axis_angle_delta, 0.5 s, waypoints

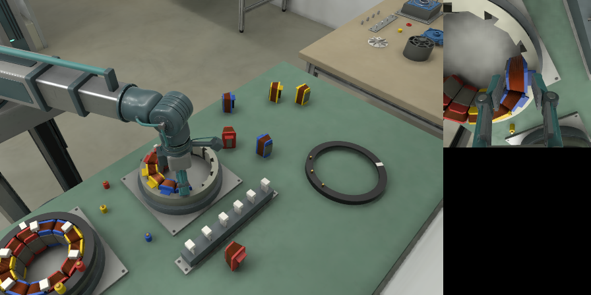R 613 265 89, 0 -1 -100, 87 -50 1, 41. Base. Camera 1066 -15 767, -51 47 -73, 69 73 -1

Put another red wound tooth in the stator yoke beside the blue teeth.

position: -2.1 7.0 3.1; rotation: 0.10 0.01 -1.00 3.0
base: 0.0 0.0 0.0
